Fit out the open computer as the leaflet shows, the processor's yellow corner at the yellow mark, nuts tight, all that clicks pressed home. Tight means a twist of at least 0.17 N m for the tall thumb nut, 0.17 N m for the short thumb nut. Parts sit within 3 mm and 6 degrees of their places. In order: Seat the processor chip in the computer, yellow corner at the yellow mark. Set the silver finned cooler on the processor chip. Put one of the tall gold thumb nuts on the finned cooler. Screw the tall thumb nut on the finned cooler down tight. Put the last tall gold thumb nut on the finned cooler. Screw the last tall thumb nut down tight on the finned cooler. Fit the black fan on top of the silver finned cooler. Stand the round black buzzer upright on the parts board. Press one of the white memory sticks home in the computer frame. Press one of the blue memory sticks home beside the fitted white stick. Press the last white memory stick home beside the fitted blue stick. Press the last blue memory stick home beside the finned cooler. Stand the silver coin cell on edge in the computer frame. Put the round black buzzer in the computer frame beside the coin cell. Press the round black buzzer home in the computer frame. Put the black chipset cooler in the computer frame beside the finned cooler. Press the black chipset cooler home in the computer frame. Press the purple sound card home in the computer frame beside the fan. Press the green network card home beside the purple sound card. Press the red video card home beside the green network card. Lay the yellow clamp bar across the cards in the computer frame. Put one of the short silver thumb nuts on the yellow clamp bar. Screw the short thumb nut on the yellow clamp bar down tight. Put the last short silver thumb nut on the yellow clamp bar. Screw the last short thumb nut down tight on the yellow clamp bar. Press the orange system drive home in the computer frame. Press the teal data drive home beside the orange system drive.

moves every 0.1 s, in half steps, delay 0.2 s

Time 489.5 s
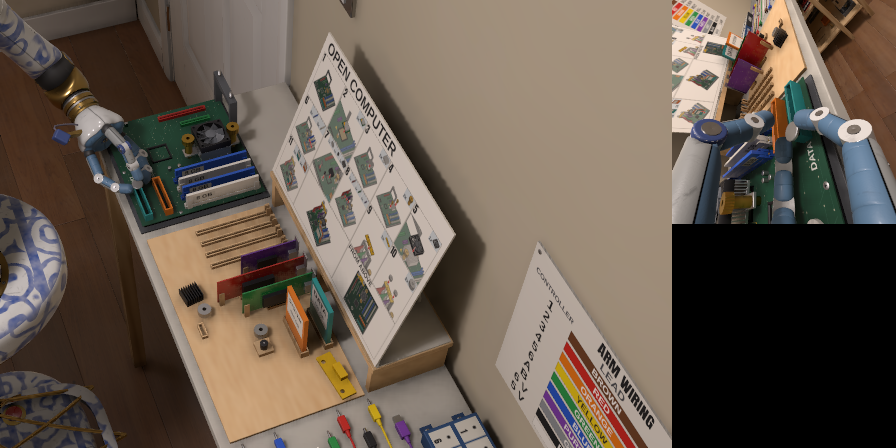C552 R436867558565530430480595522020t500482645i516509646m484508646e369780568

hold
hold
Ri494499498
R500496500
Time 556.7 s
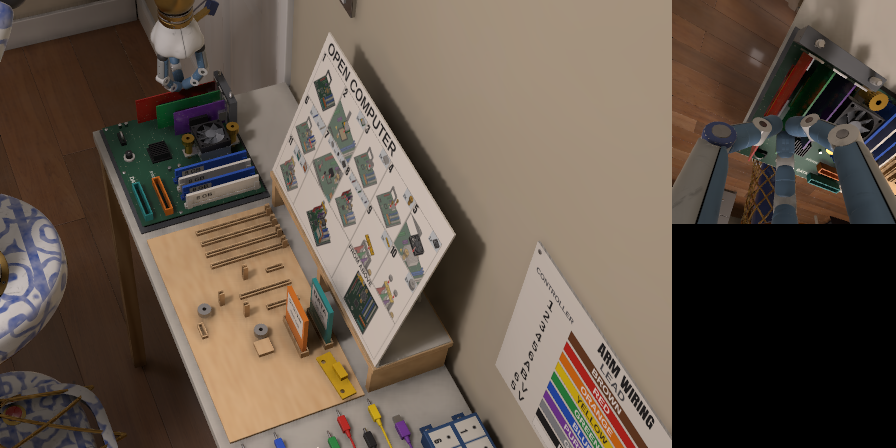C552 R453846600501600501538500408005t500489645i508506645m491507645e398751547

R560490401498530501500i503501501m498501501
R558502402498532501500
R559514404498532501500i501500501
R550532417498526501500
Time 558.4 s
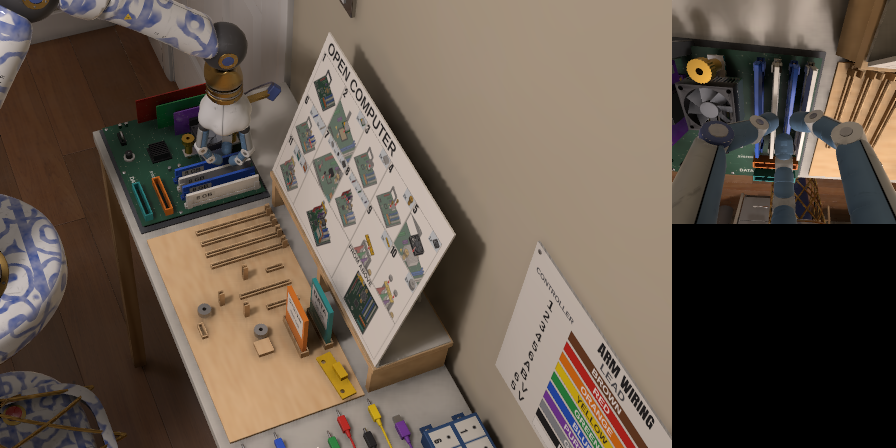C552 R475856564500600499500499400012t500489647i513508647m487507647e410751542

Rt500534485i498502504m497501507
Rt500520488i495499501
hold
Rt500505496i497499500
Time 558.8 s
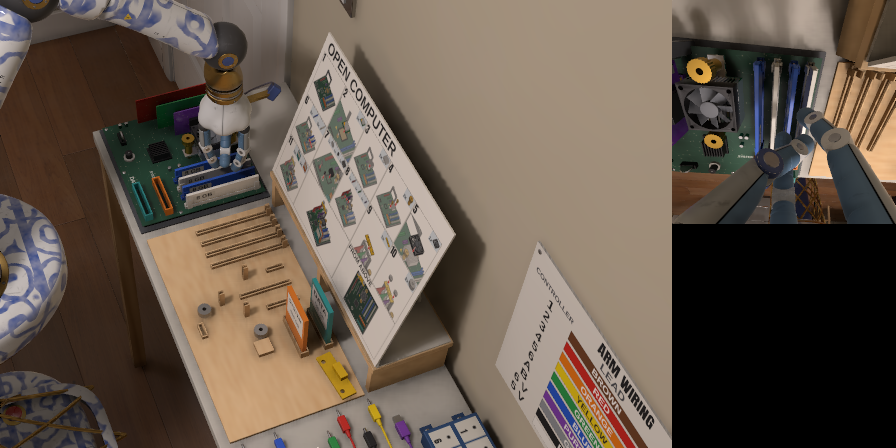C552 R475856564500600499500499400029t500529634i515513655m483509656e410751542

Ri499500500
R500490500
R502472499
R507450486502504499500
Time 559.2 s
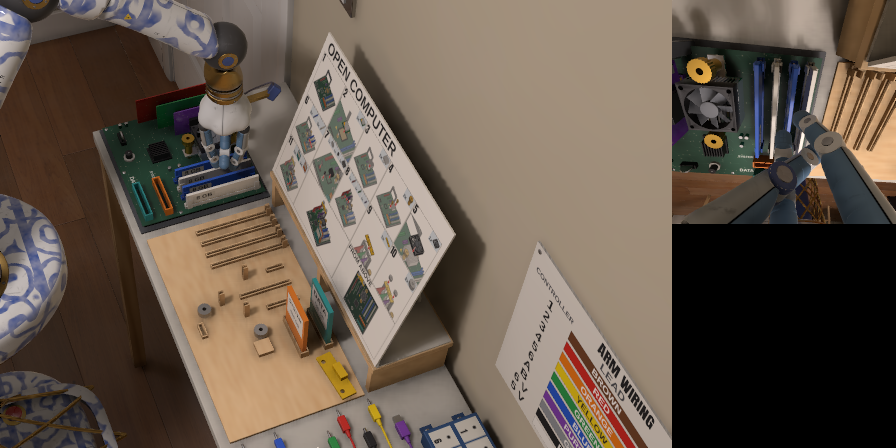C552 R475856564500600499500499400030t500534630i512512655m485508656e409750541

R518430466502512496500
R533432440503520495500
R547456417505526493500
R557480403506530492500
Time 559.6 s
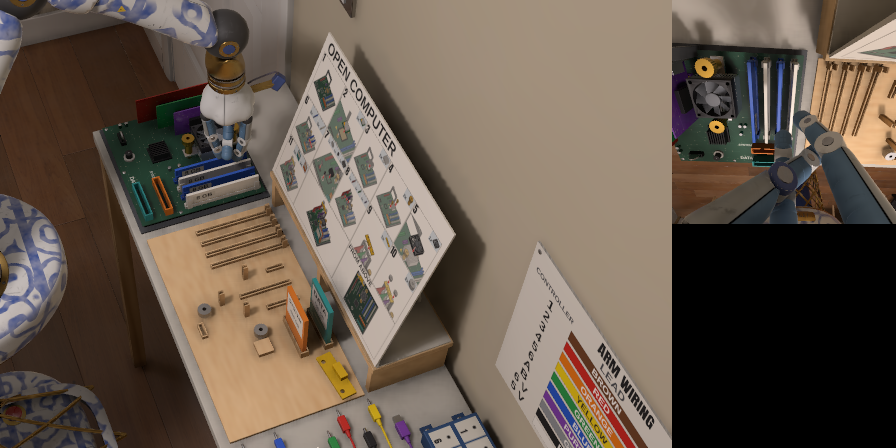C552 R479843557503600501492501400030t500534630i512512655m485508656e407744535

R559492396508532491500
R559494396509532492500
R559496396509532492500
R558496399509532492500
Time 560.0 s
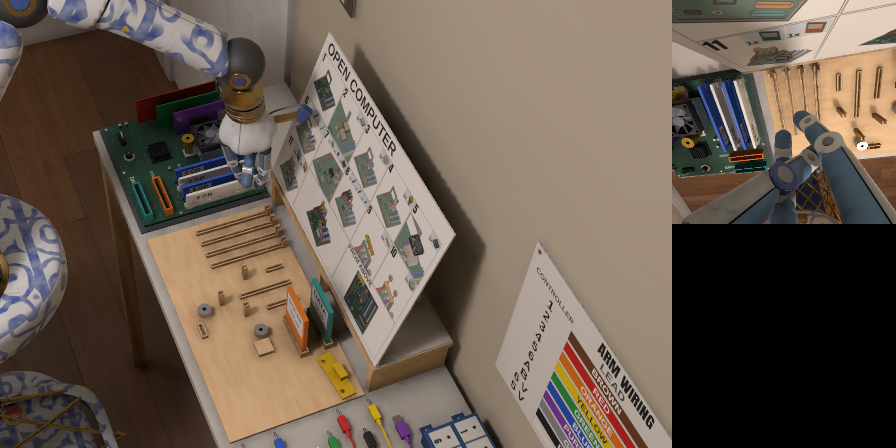C552 R491840536509599505469508405030t500534630i512512655m485508656e413741527

R557496398509530492500
R559496396511530491500
R559496396512532492500
R557494398512532492500
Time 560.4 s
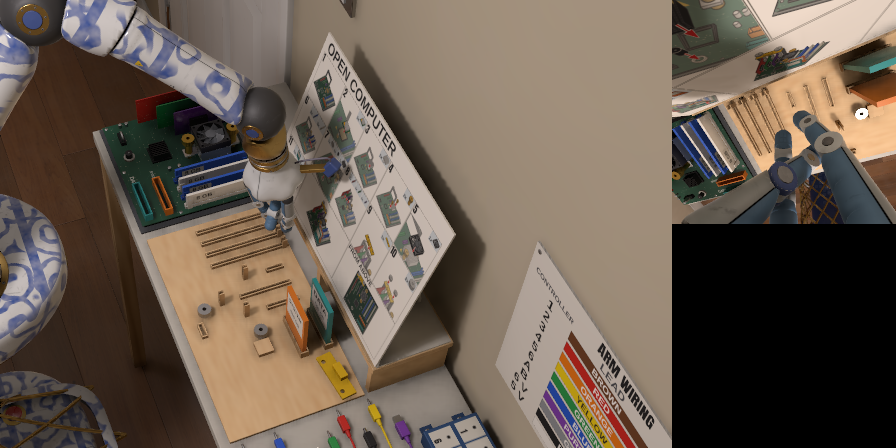C552 R504839514516598510449517415030t500534630i512512655m485508656e421742519

R558496399512532492500
R557496398513532494500
R559496396513530494500
R555504402513528494500
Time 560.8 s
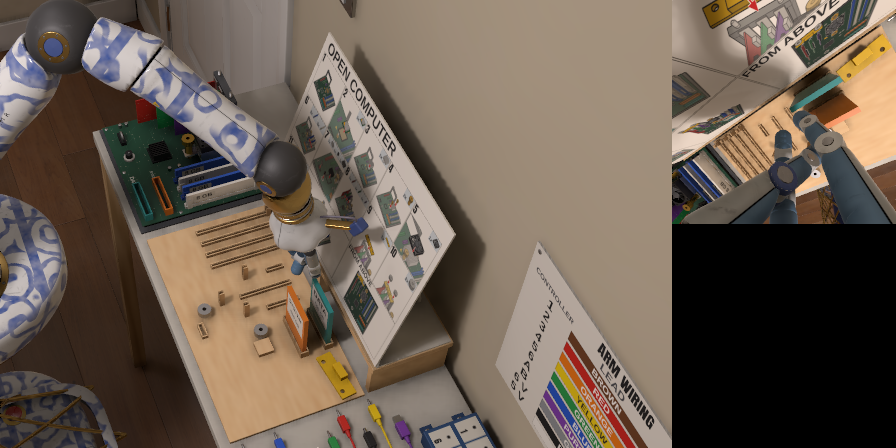C552 R516839493523596514432526432030t500534630i512512655m485508656e431746510

R547520414513526494500e548538458
R539536435509520495500e542538466
R526552459505512496500e534534476
R513562478503508497500
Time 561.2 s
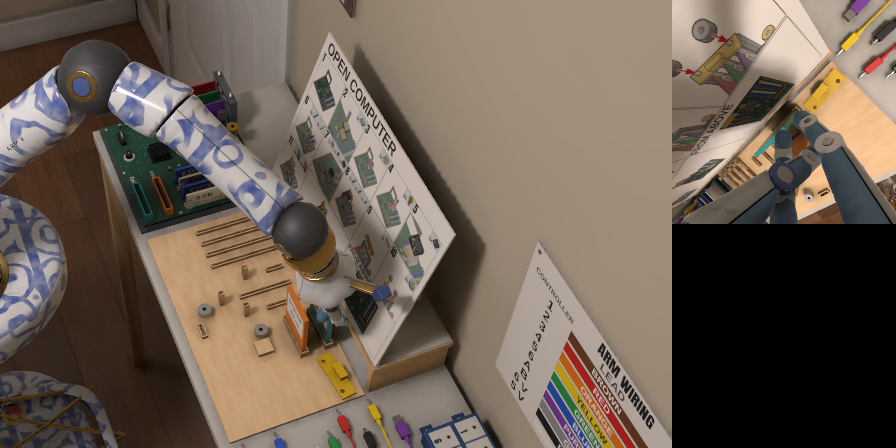C552 R527842474529594518422534448030t500534630i512512655m485508656e442754500

R503568492
R500568500
R500564503
R504550505
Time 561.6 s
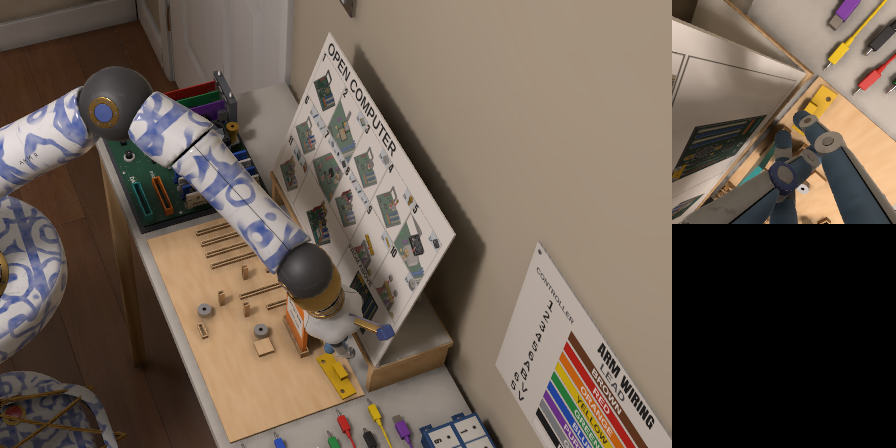C552 R528856471530594518420535451030t500534630i512512655m485508656e447761497

R507532505
R510518505
R508510503
R504506502
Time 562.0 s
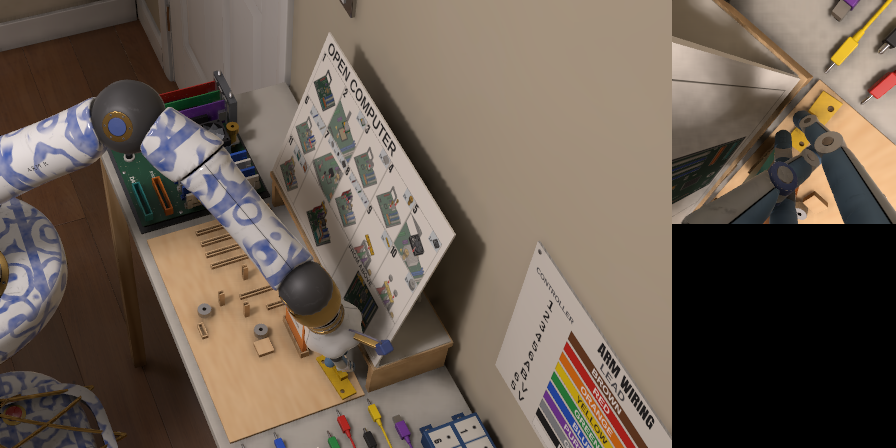C552 R530864472530594518420535451030t500534630i512512655m485508656e450765497

hold
hold
hold
R502502499503494495500
R503506500506488489500
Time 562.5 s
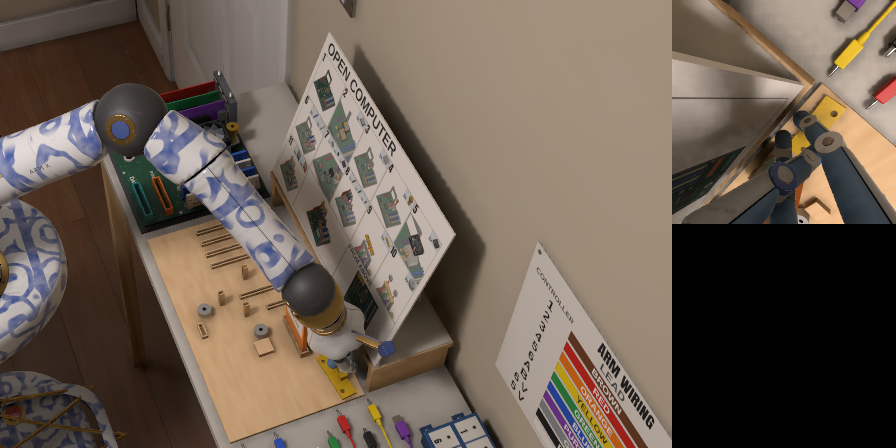C552 R531865473530593518420535451030t500534630i512512655m485508656e451766497

R503508500508486488500
R503508500507486486500
R502510499506490489500
R502510499505494493500
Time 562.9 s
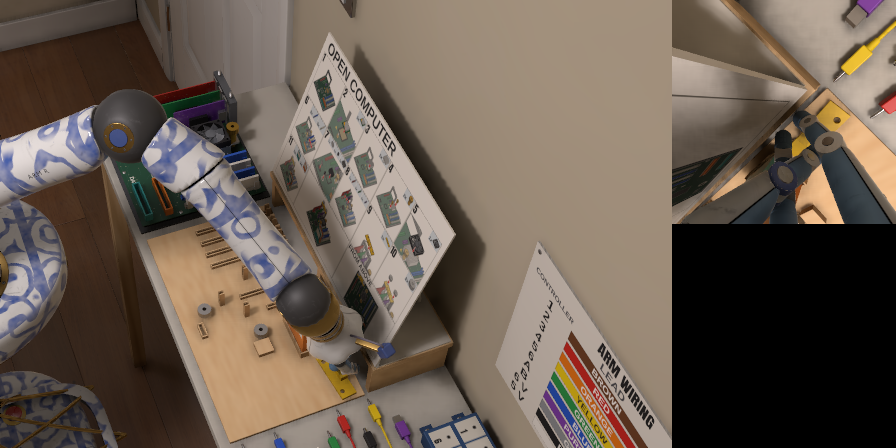C552 R531867473535590525427543446030t500534630i512512655m485508656e451765491

R500512500
R497510500
R490506495500498500500
R487502491
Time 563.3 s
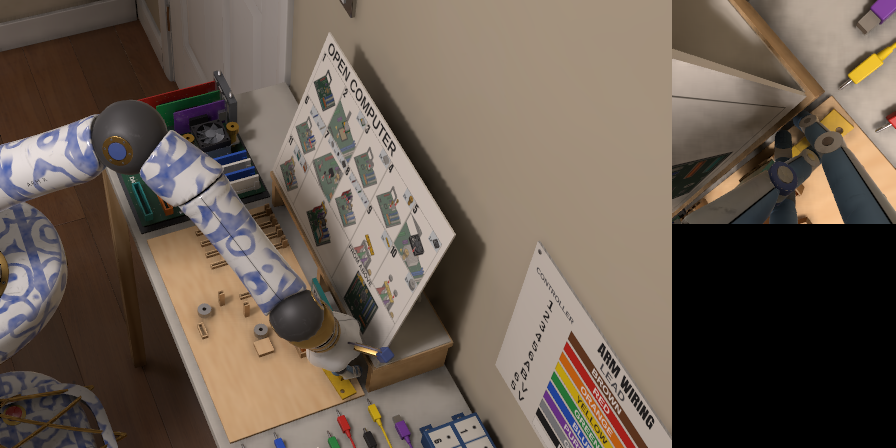C552 R532869473538588529432547445030t500534630i512512655m485508656e451766489

R484500490
R482500489
R480500489
R480500489
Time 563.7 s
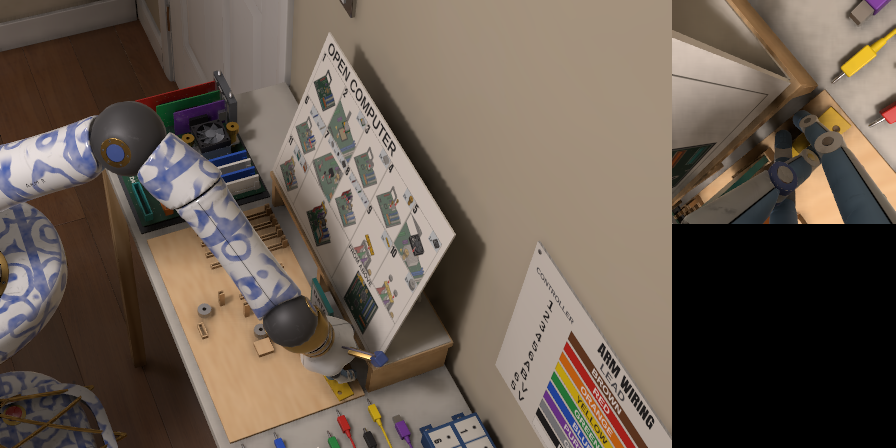C552 R529870471538588529432548444030t500534630i512512655m485508656e450764488

R480500489
R482498489
R482498489
R482500489
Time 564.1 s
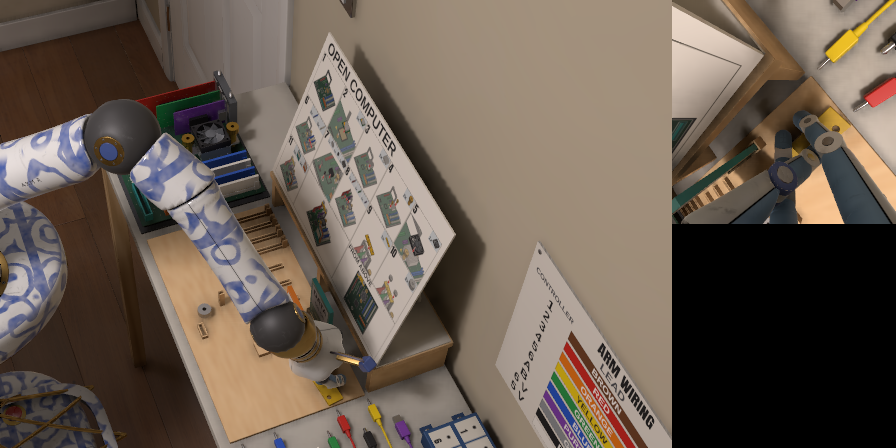C552 R524870469538588529432548444030t500534630i512512655m485508656e449762486

R481502490
R484500490
hold
R497498497
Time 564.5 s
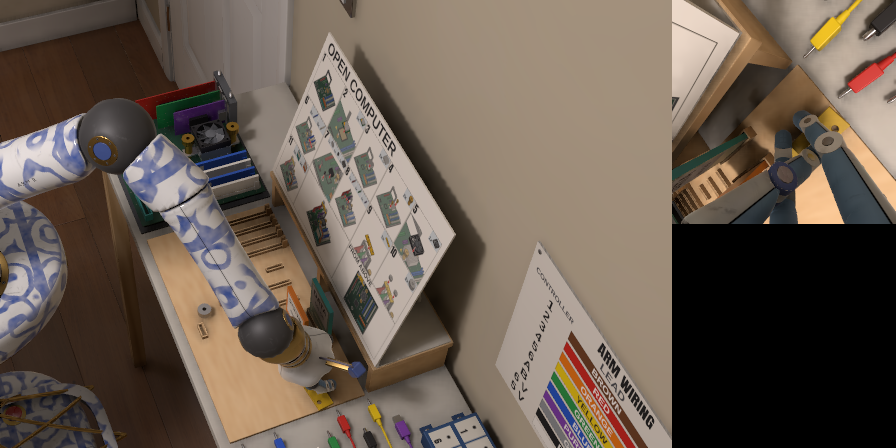C552 R521870466538588529432548444030t500534630i512512655m485508656e448760485

R501490502
R504482502
R504476502e495492512
R501476502
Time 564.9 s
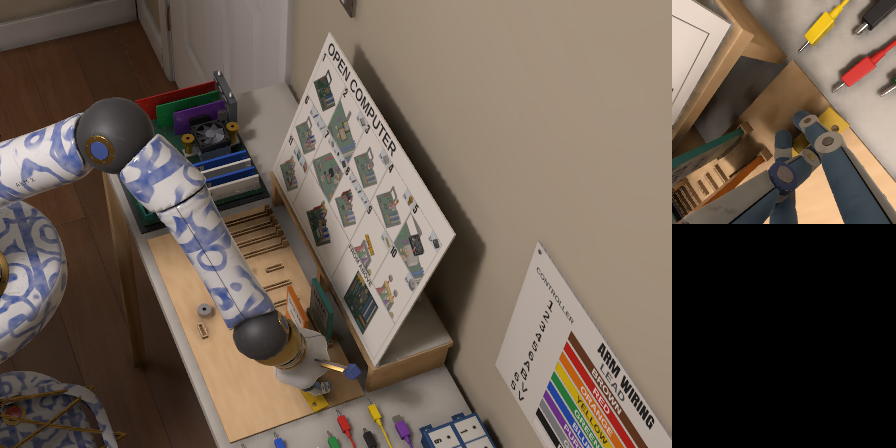C552 R520868466538588529432548444030t500534630i512512655m485508656e447759485

R500480503
R500488500
hold
hold
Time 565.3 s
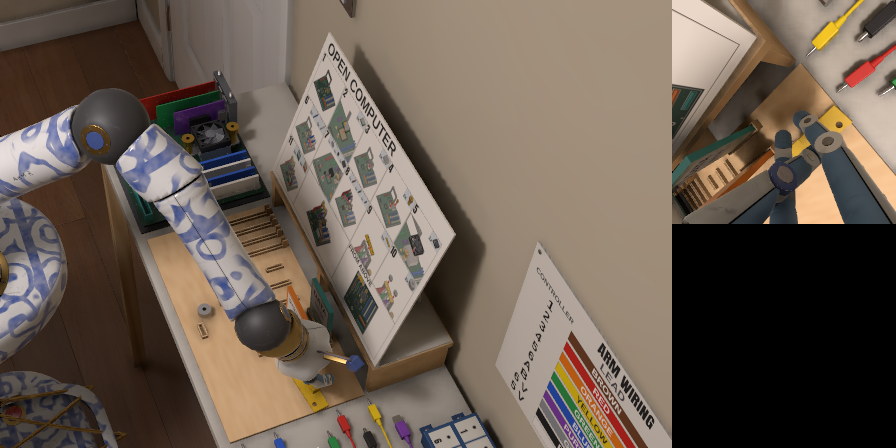C552 R520864466538588529432548444030t500534630i512512655m485508656e446758487

hold
R492498497489486502500
R483496493478470506500
R478494493472458508500
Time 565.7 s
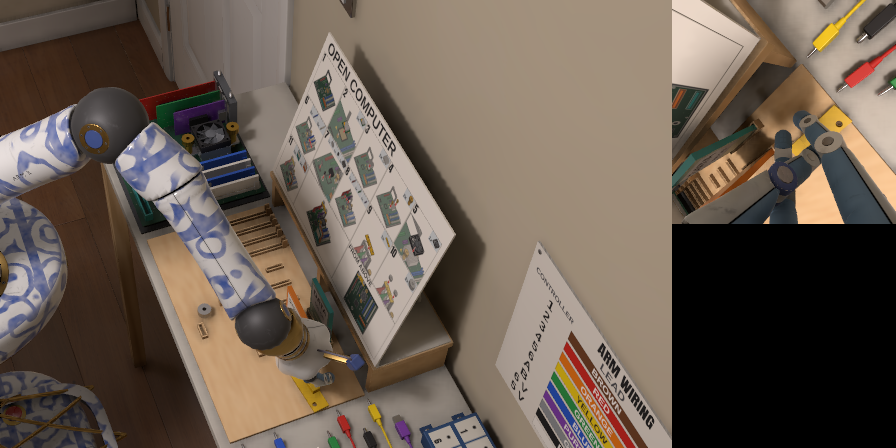C552 R520864466536589528434545440030t500534630i512512655m485508656e446757487

R477496491468452509500
R478496493468446512500
R479496491471444512500
R485500495475442511500
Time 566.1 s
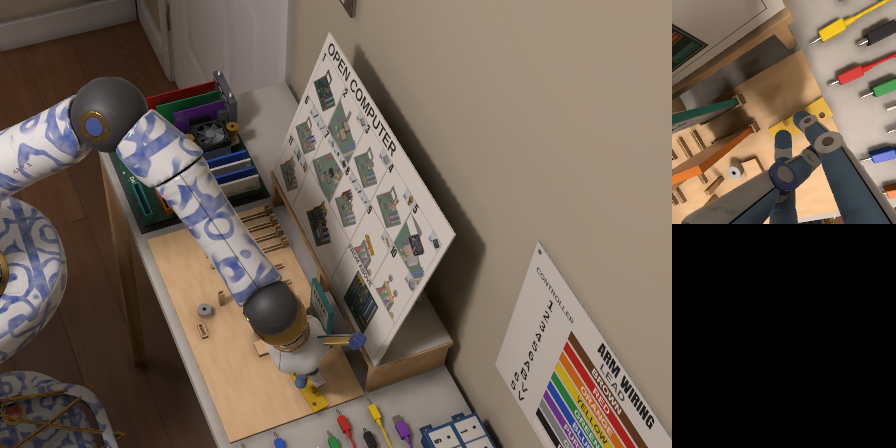C552 R515863464523596517457526413030t500534630i512512655m485508656e445757492

R492502497480442507500
R496502501481440506500
R497502500484438506500
R497502500485438507500
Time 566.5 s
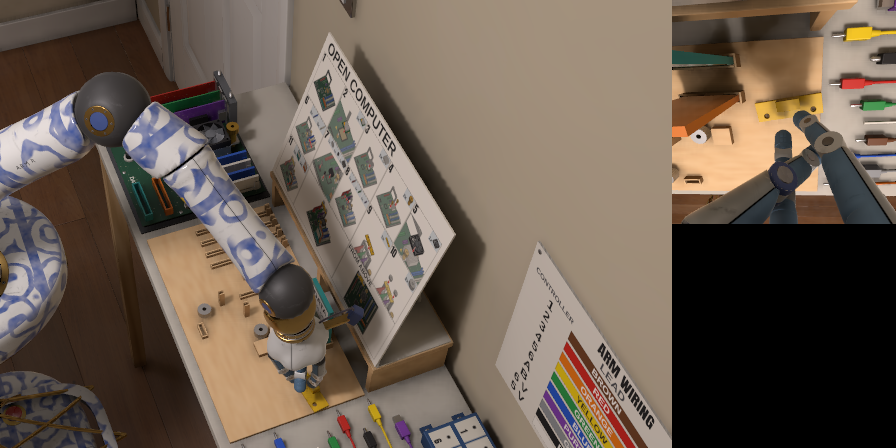C552 R512863463511599509498509400030t500534630i512512655m485508656e446758494

R497502500487440509500
R498502501489446509500
R498502501491456508500
R497502500494470505500
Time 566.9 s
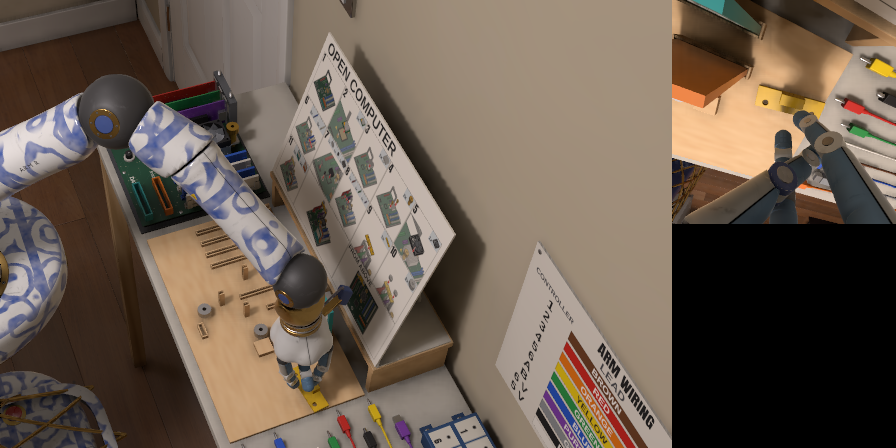C552 R511863463503600502540501408030t500534630i512512655m485508656e447760494

R498500501497482503500
hold
hold
Rt500499501i501500501
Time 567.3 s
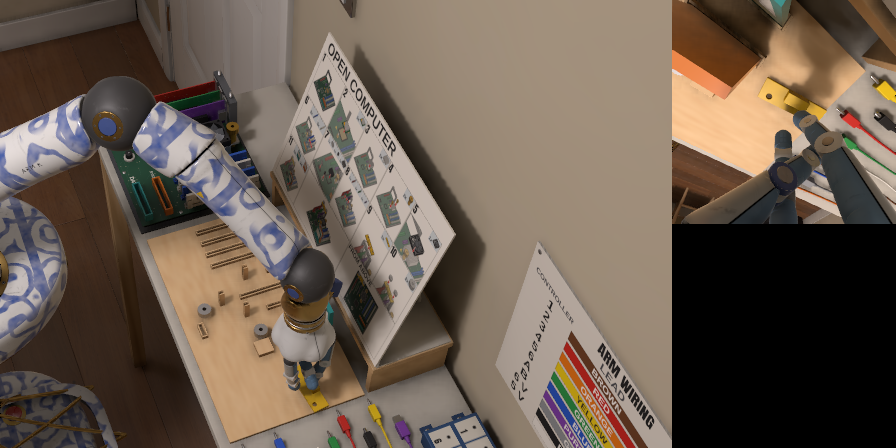C552 R511864463500600499554499416030t500534630i512512655m485508656e447760494

Rt500484512i509505502m491505501
Rt500454525i522510502m479513502
Rt500423524i541520497m460524497
Rt500402507i548523492m454527492
Rt500424495i536518491m466520491
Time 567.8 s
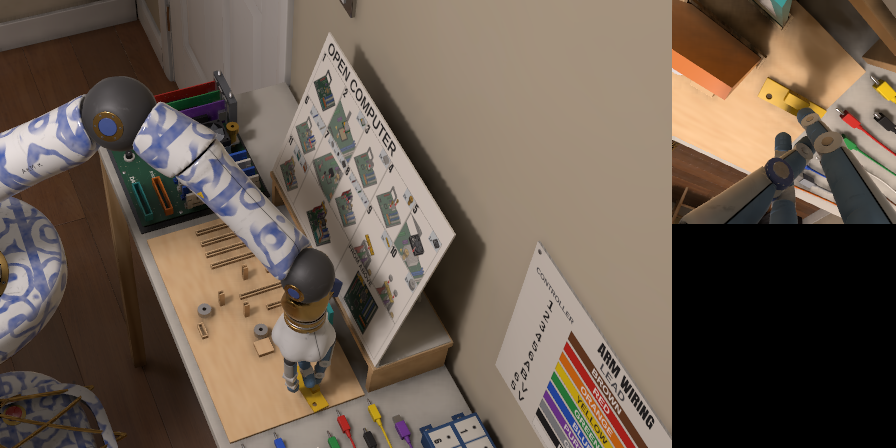C552 R511864463500600499554500416030t500507648i525518657m473515657e447760494

hold
Rt500486494i512506495m489507495
Rt500494497i507504497m493504497
Rt500501498i502501498m498501498
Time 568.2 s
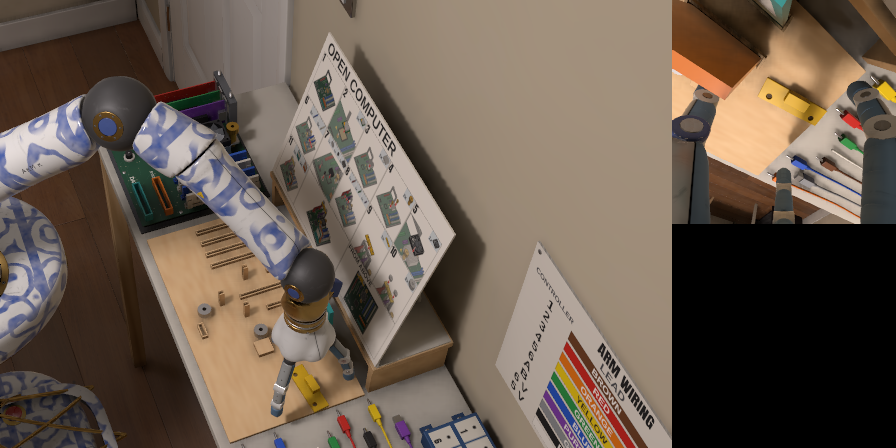C552 R511864463500600499554500416137t500421649i565538649m435537649e447760494

Rt500507499i494497499m505497499
Rt500512499i491495499m509495499
Rt500513499i491495499m509495499
Rt500509500i491495500m509495500
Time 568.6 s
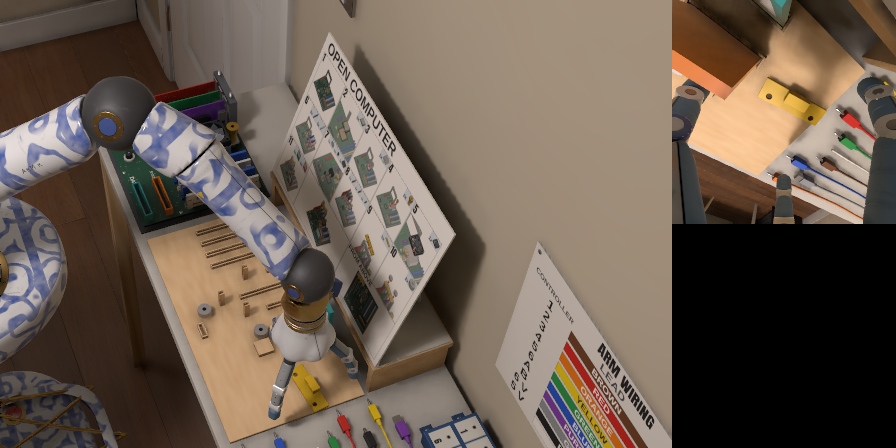C552 R511864463500600499554500416136t500424647i566538647m434538647e447760494

Rt500506500i490494500m510494500
Rt500504500i490494500m511494500
Rt500504500i490494500m510494500
Rt500506500i490494500m510494500
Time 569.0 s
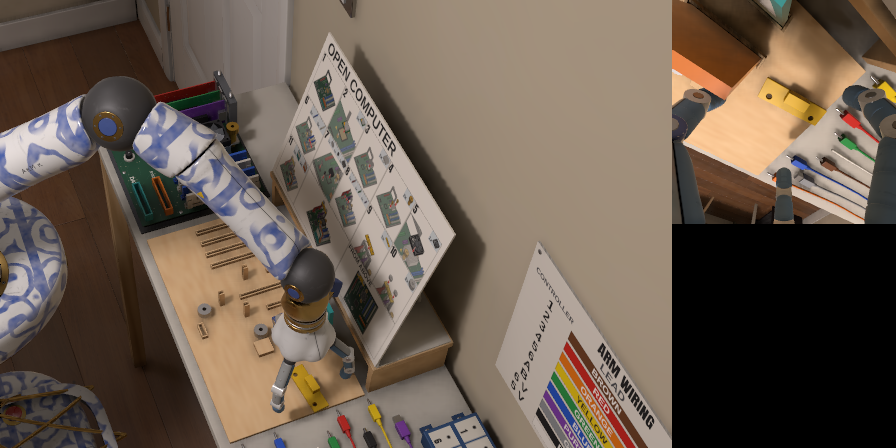C552 R511864463500600499554500416111t500436647i554531647m446531647e447760494

Rt500507500i490494500m510494500
Rt500509500i490494500m510494500
Rt500509500i490494500m510494500
Rt500509500i490494500m510494500
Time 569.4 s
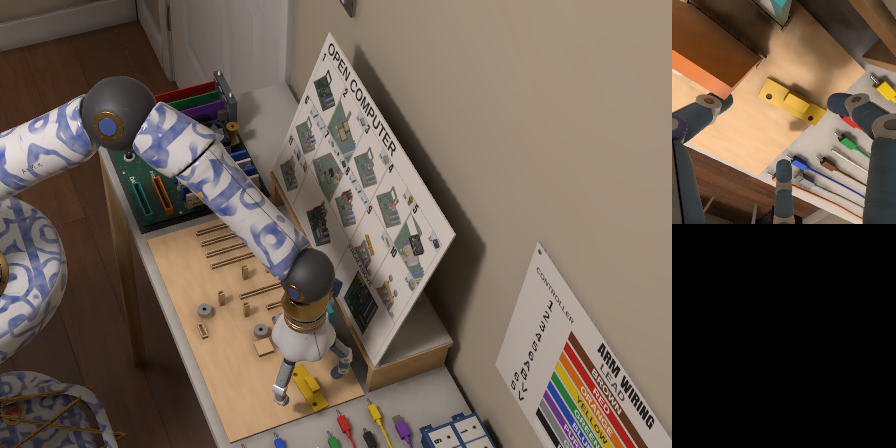C552 R511864463500600499554500416088t500443647i543525647m458524647e447760494

Rt500508500i489494500m511494500
Rt500510500i489494500m511494500
Rt500512500i489494500m511494500
Rt500512500i489494500m511494500
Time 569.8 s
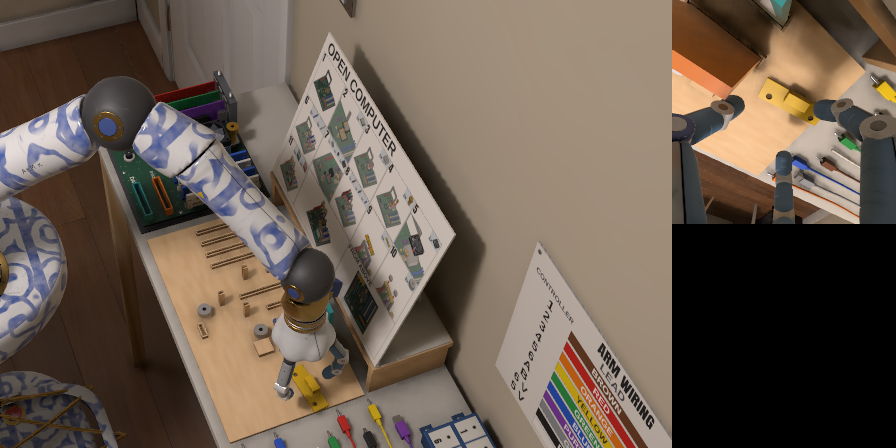C552 R511864463500600499554500416063t500453647i531518647m469518647e447760494

Rt500512500i490494500m509495500
Rt500512500i495497500m505497500
Rt500512500i496498500m503498500
Rt500504500i497499499m502499499
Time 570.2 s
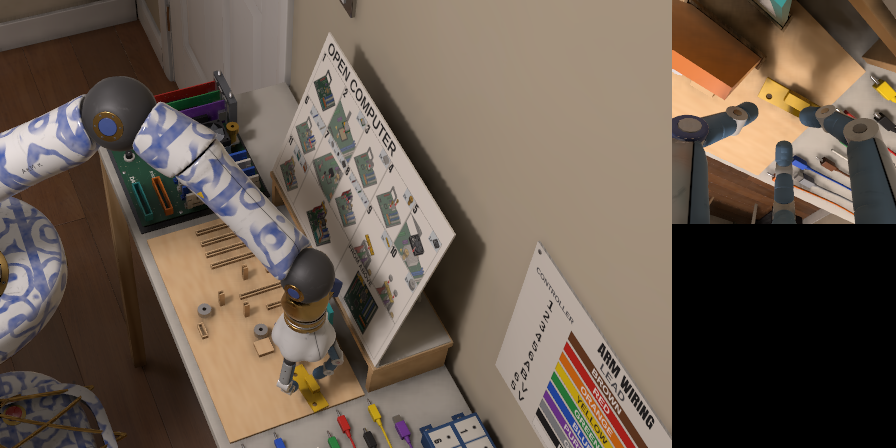C552 R511864463500600499554500416035t500468647i519511647m481511647e447760494

Rt500508497i487492494m513492494
Rt500503500i500499500m501499500
Rt500505499i495497498m505497498
Rt500514495i487493492m513493492
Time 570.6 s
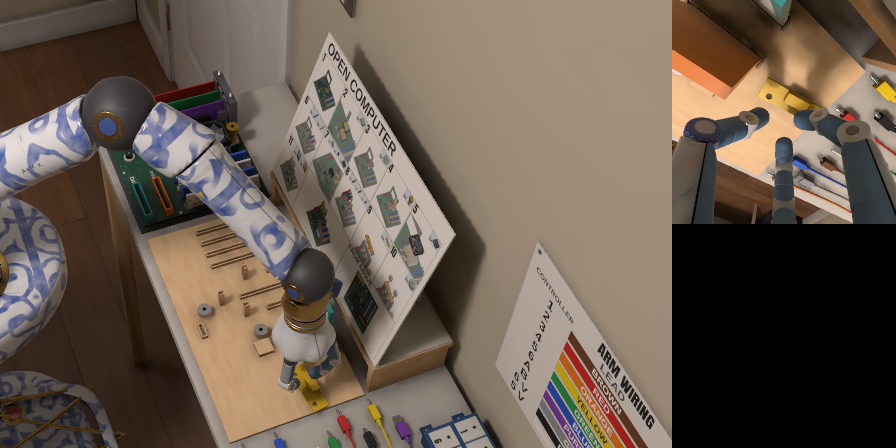C552 R511864463500600499554500416018t500478646i512507645m488507645e447760494

Rt500501501i504503502m496503502
Ri507504503m493504503
hold
hold
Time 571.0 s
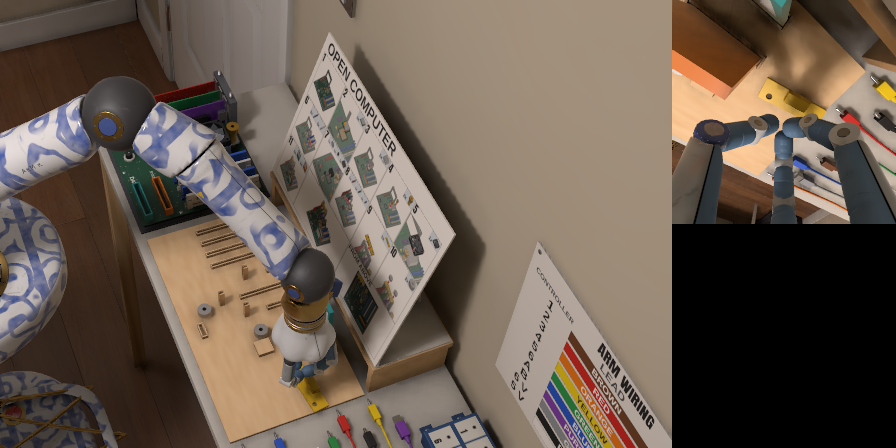C552 R511864463500600499554500416007t500485644i509505643m491505643e447760494

hold
hold
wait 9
R503500500
hold
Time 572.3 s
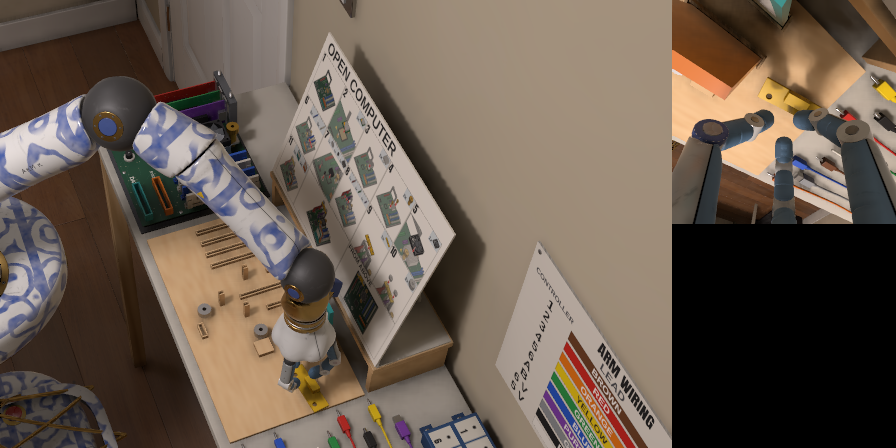C552 R511864463500600499554500416022t500480647i516509646m483510646e447760494

R504502502
hold
R503502503
R504504502
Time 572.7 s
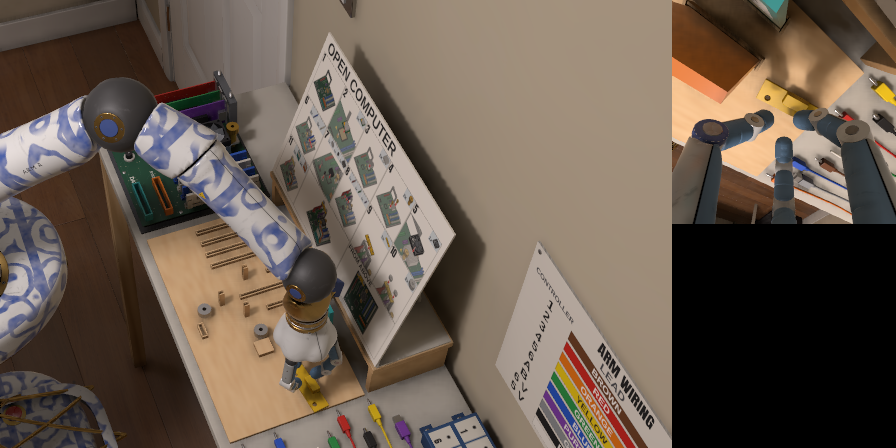C552 R512864463500600499554500416022t500480647i516509646m483510646e448761495

R504504502
R504502502
R505502503
R505504503
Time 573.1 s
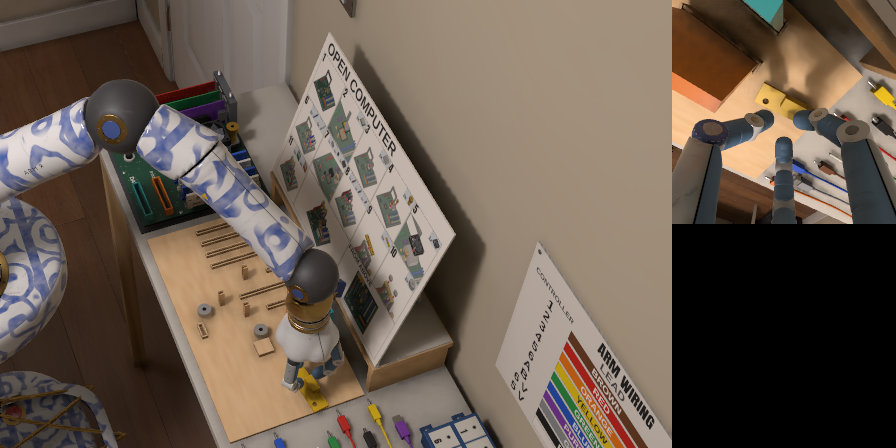C552 R512865463500600499554500416022t500480647i516509646m483510646e448762495

hold
R503502503
R505502503
R505502503
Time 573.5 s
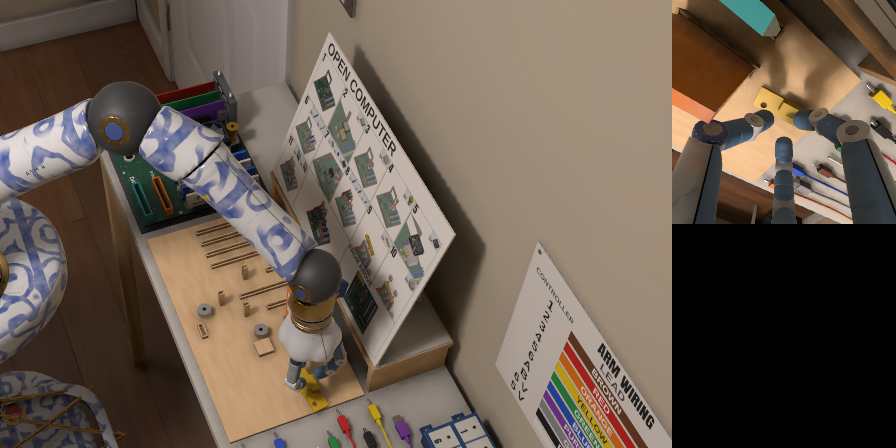C552 R513865464500600499554500416022t500480647i516509646m483510646e449763495

R504502502
hold
R501502502
R501502502
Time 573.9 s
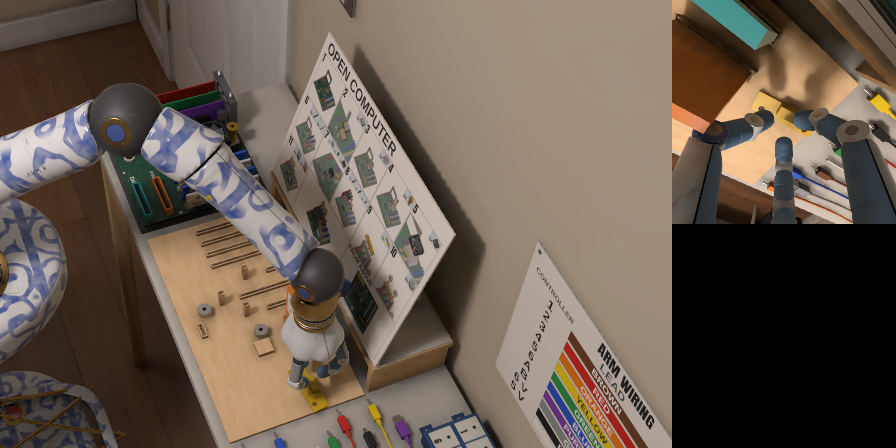C552 R514866464500600499554500416022t500480647i516509646m483510646e450764495

R503502500
hold
R501500502
hold
